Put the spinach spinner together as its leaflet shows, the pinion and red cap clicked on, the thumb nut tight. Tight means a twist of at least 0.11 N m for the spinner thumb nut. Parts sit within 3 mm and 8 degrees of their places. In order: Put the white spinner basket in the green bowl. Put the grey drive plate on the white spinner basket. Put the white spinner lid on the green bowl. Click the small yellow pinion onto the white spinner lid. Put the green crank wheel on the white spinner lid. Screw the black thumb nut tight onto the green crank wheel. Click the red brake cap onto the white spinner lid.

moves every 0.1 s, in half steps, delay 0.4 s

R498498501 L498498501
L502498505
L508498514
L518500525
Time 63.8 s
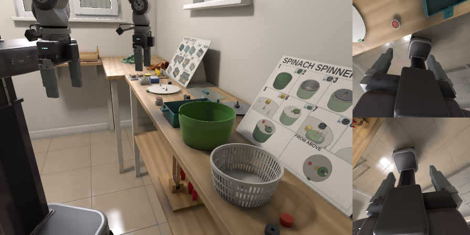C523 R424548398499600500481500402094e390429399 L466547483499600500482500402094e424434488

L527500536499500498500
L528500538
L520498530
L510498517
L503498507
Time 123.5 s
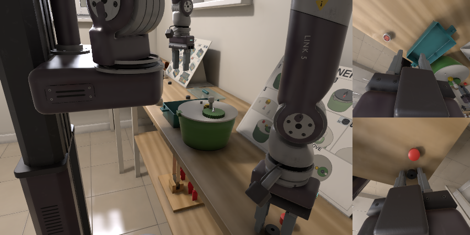C523 R544591324500600500578500438024e533465329 L504548484500600500574500433045e478428466

hold
R498486501500498500500
R498468501500494500500
R497448503500490500500
R493432510500486500500
R492416521500480500500
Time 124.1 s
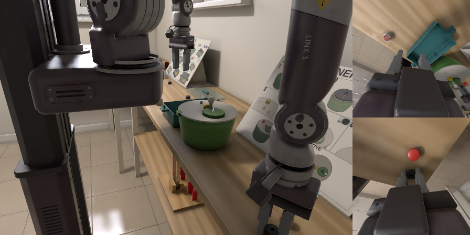C523 R545591324500600500578500438024e533465329 L504548484500600500574500433045e478428466

R491408537500476500500
R484414562501472502500
R480430582501470502500
R478446596501468502500
R477456603503466501500
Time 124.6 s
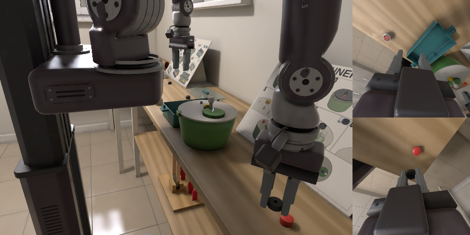C523 R544574327501600500586499449024e528452334 L504548484500600500574500433045e478428466

R476464606503466501500
R474468606503468501500
R473468609503468501500
R474470606503468503500
R473472609503466503500
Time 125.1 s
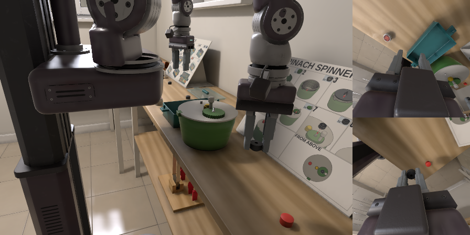C523 R539559350501600499597499475024e517436351 L504548484500600500574500433045e478428466

R472474607505466502500
R473476609504468500500
R473482605503468501500
R475490595503470503500
R478498578503476503500
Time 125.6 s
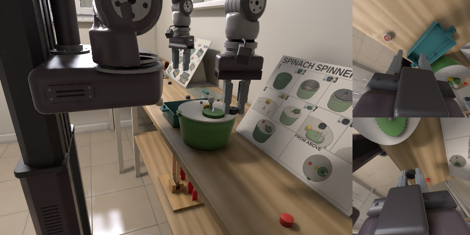C523 R533551378500600498600500505024e507430367 L504548484500600500574500433045e478428466

R485500558503482501500
R491502537503488501500
R493500519
hold
hold
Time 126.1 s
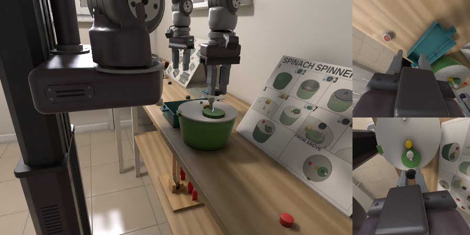C523 R528548402500600499595500530024e502430379 L504548484500600500574500433045e478428466

R499500498
hold
R502506495
R504514489
R504528489
R502536495
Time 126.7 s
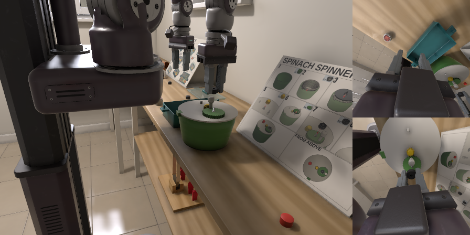C523 R527548406500600500594500533024e502431381 L504548484500600500574500433045e478428466

R500536496
R498530496
R497522499
R497514499502508499500
R499506498502546499500
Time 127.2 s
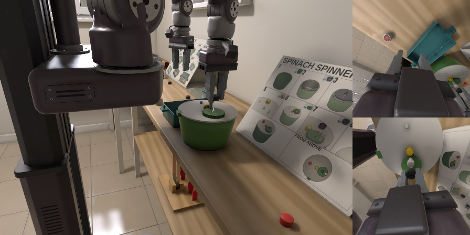C523 R528554404500600500594500533024e506434383 L504548484500600500574500433045e478428466

R499502498500588500500
R499498498500608500500
R497498499500602500500
R497498497501566502500
hold
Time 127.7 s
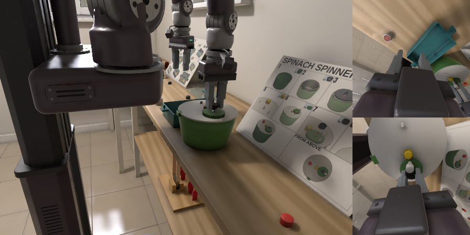C523 R528560404500600500598500520024e509438386 L504548484500600500574500433045e478428466

R499498498500504500500
hold
hold
R497506499
R497510499502508499500
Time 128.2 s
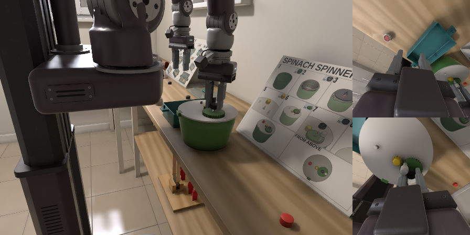C523 R528560404500600500588500453024e509438386 L504548484500600500574500433045e478428466

R499508498502546499500
R499504498500586500500
R499502498500606500500
R499502498503610501500
R499502498503612501500
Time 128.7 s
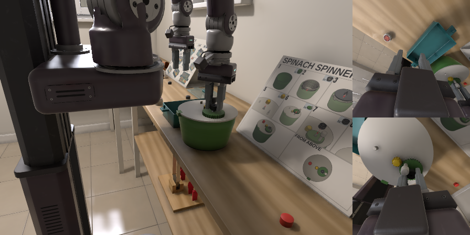C523 R528561404500600500587500451024e509438387 L504548484500600500574500433045e478428466

R499502498500612500500
R499502498500612500500
R499502498502610499500
R499502498502612499500
R499502498502612499500
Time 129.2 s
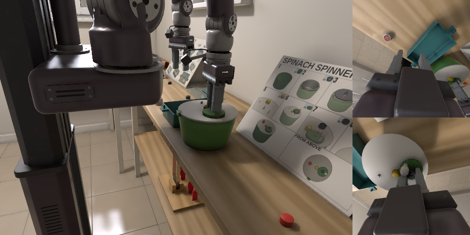C523 R528561404500600500515500401024e509438387 L504548484500600500574500433045e478428466

R498502496502610499500
R498502496502610499500
R498502496502610499500
R498502496502612499500
R498502496502614499500
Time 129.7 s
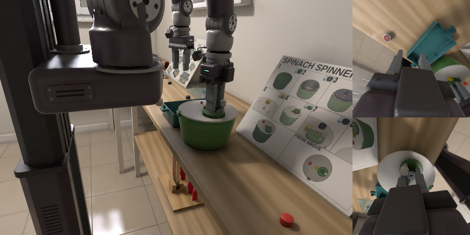C523 R528561405500600499424500435024e509439387 L504548484500600500574500433045e478428466

R498502496502604499500
R498502496500566500500
hold
hold
hold
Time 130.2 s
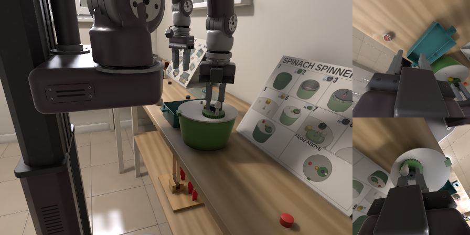C523 R528561405500600500405500531024e509439387 L504548484500600500574500433045e478428466

R497502497500502500515
R497502497500502500508
hold
hold
R499498498500474500500
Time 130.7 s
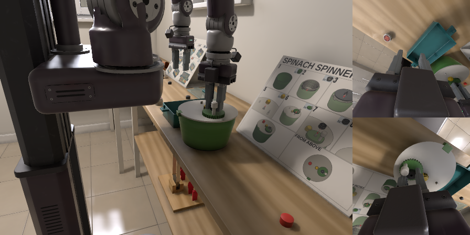C523 R528561405500600500418500557024e509439387 L504548484500600500574500433045e478428466

R499498498500430500500
R499498498500400500500
R499500498500390500500
R499500498500388500500
R499498498500388500500
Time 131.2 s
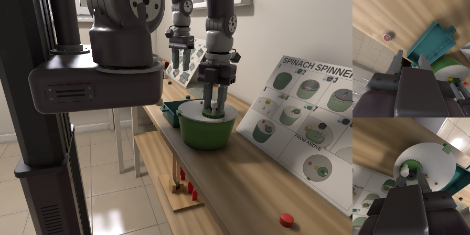C523 R527561404500600500414500552032e509439387 L504548484500600500574500433045e478428466

R497498499500388500500
R497498499500388500500
R499500498500390500500
R499500498500388500500
R499498498500388500500
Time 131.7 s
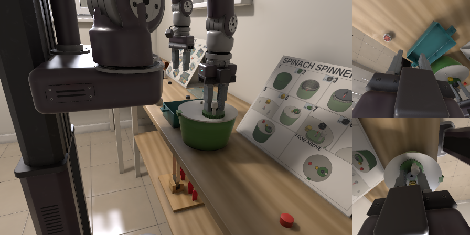C523 R528561404500600500409500458032e510439387 L504548484500600500574500433045e478428466

R499498498500386500500
R499498498500386500500
R499500498500388500500
R499500498499388498500
R497498499499388498500
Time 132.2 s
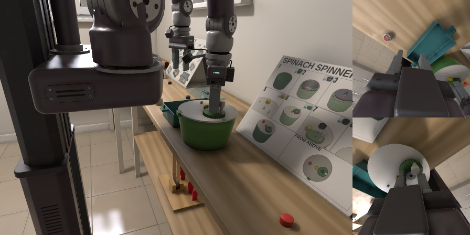C523 R528561404500600500490500401032e510439387 L504548484500600500574500433045e478428466

R497498499500386500500
R498498496500388500500
R498500496500388500500
R499500498499388498500
R499498498499388498500
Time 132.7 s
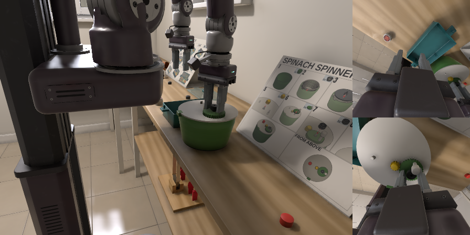C523 R528561405500600500581500441032e509439387 L504548484500600500574500433045e478428466

R497498499499388498500
R497498499500388500500
R499500498500388500500
R499500498499388498500
R497498499499388498500
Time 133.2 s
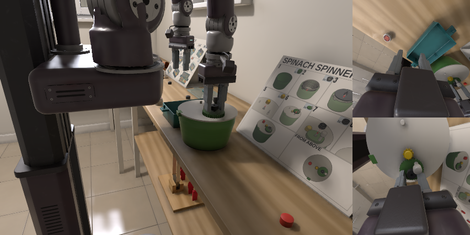C523 R528561404500600500592500539032e510439387 L504548484500600500574500433045e478428466

R497498499500412500500
R499498498500456500500
hold
hold
R497500499500500500468
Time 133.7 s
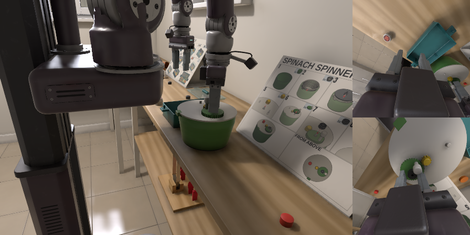C523 R528561404500600500513500599032e510439387 L504548484500600500574500433045e478428466

hold
hold
hold
hold
hold
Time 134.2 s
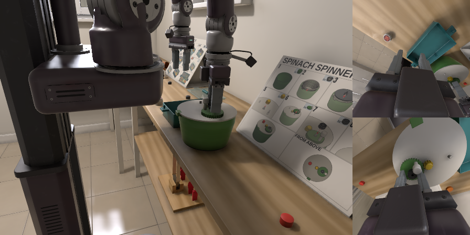C523 R528561404500600500493500600030e510439387 L504548484500600500574500433045e478428466

hold
R499500498
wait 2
R499500498502546499500
R499500498502592499500
R499500498500612500500
R499500498500612500500
R499500498502612499500
R497500499502612499500
R500500500502612499500
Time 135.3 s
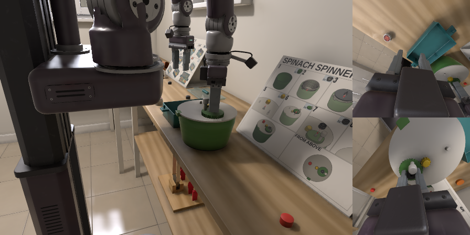C523 R528561404500600500526500597024e510439387 L504548484500600500574500433045e478428466

R500500500502610499500
R500500500502612499500
R500500500502612499500
R500500500502612499500
R499500498502612499500
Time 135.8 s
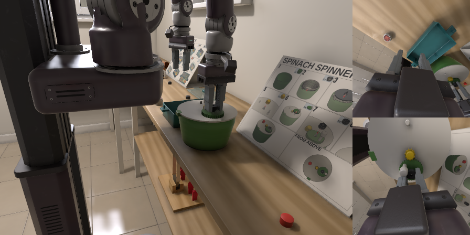C523 R527561404500600499596500527024e510439387 L504548484500600500574500433045e478428466

R499500498502612499500
R501500497502612499500
R501500497502612499500
R499500498502612499500
R499500498502612499500
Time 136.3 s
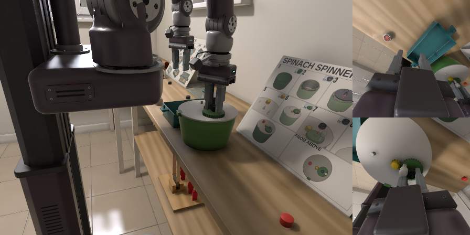C523 R527561404500600500572500431024e510439387 L504548484500600500574500433045e478428466

R501500497502614499500
R501500497502614499500
R500500496502612499500
R498500496500612500500
R498500496500612500500
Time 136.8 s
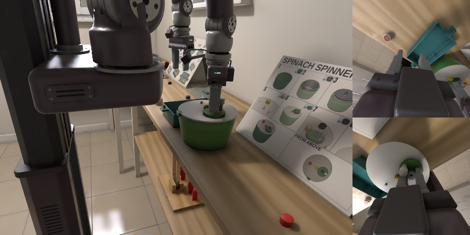C523 R527561405500600500478500402024e510439387 L504548484500600500574500433045e478428466

R498500496502610499500
R498500496502614499500
R498500496502614499500
R498500496500604500500
R497498497500566500500
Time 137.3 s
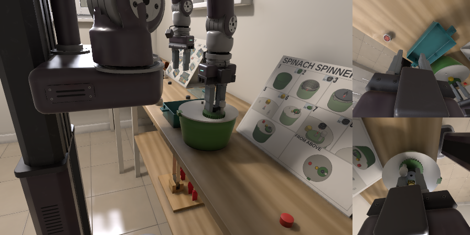C523 R528561405500600499405500469024e510439387 L504548484500600500574500433045e478428466

hold
hold
hold
R499498498500500500514
R499498498500500500508
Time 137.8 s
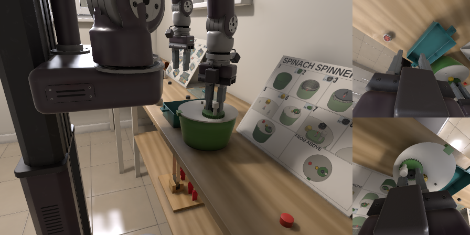C523 R528561404500600500417500556024e510439387 L504548484500600500574500433045e478428466

hold
hold
R499500498500476500500
R499500498500432500500
R499498498500400500500
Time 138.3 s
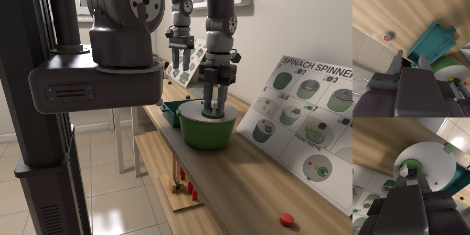C523 R528561404500600500418500557032e510439387 L504548484500600500574500433045e478428466

R497498499499388498500
R497498499500388500500
R498500496500386500500
R498500496500388500500
R499498498500388500500
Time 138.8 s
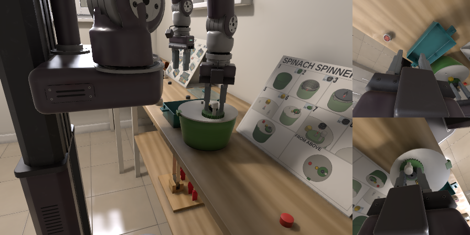C523 R528561404500600500400500508032e510439387 L504548484500600500574500433045e478428466

R499498498500388500500
R499498498500388500500
R499500498500390500500
R499500498500388500500
R499498498499388498500
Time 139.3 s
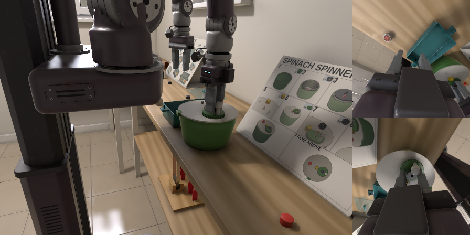C523 R528561404500600500443500418032e510439387 L504548484500600500574500433045e478428466

R497498499499388498500
R497498499500390500500
R499500498500388500500
R499500498500386500500
R499498498499388498500
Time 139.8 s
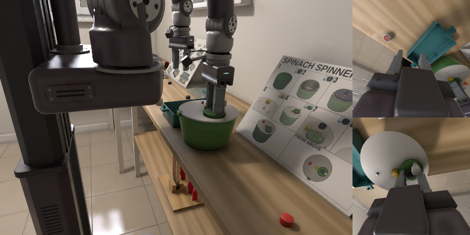C523 R528561404500600500541500409032e510439387 L504548484500600500574500433045e478428466

R499498498499388498500
R497498499499388498500
R497500499500390500500
R499500498500388500500
R499498498499388498500
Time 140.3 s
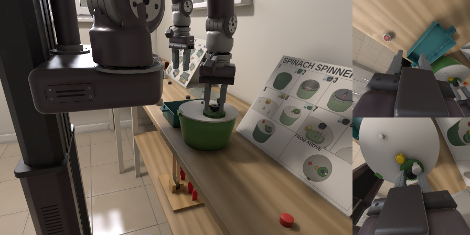C523 R528561404500600500599500489032e510439387 L504548484500600500574500433045e478428466

R499498498499388498500
R497498499499388498500
R497500499500388500500
R497500499500412500500
R499498498500456500500
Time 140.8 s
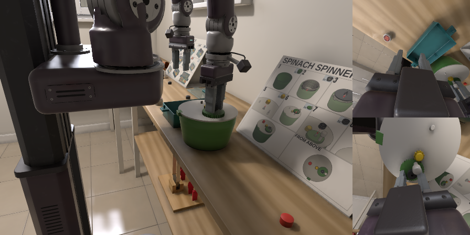C523 R528561404500600500560500580032e510439387 L504548484500600500574500433045e478428466

hold
hold
R498500496500500500468
hold
hold
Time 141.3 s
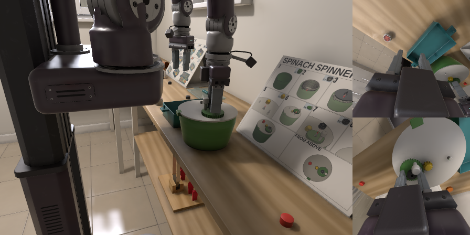C523 R528561405500600500493500600032e510439387 L504548484500600500574500433045e478428466

hold
hold
R497500499
hold
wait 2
R499500498500546500500
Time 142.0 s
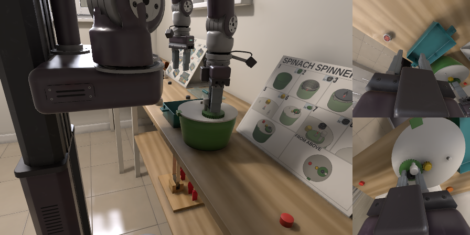C523 R528561404500600500493500600023e510439387 L504548484500600500574500433045e478428466

R499500498500592500500
R497500499502612499500
R497500499502614499500
R499500498500612500500
R500500500500612500500
R500500500502612499500
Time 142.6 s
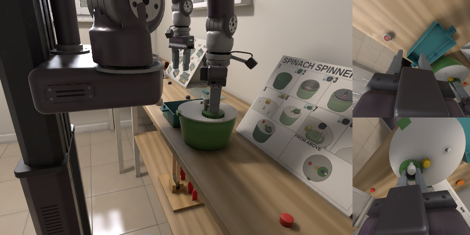C523 R528561404500600500525500597023e510439387 L504548484500600500574500433045e478428466

R499500498502612499500
R499500498502610499500
R500500500502612499500
R500500500502612499500
R499500498502612499500
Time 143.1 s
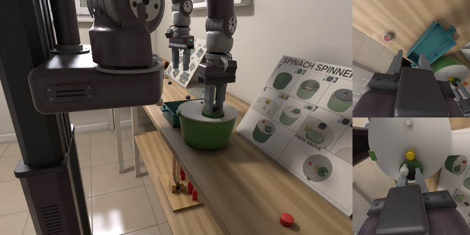C523 R528561404500600500596500526023e510439388 L504548484500600500574500433045e478428466

R499500498502610499500
R499500498502612499500
R499500498502614499500
R499500498502614499500
R499500498502612499500
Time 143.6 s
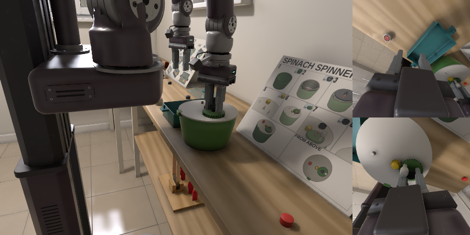C523 R527561404500600500573500431023e510439387 L504548484500600500574500433045e478428466

R499500498502612499500
R499500498502612499500
R499500498502612499500
R499500498502612499500
R499500498502612499500
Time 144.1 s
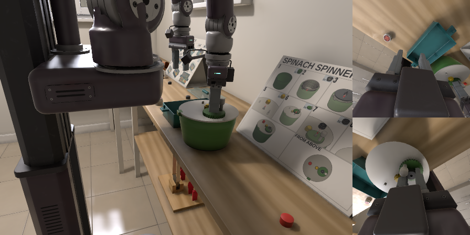C523 R527561404500600500477500403023e510439387 L504548484500600500574500433045e478428466

R499500498502614499500
R498500496502612499500
R498500496502612499500
R499500498502604499500
R499500498500566500500
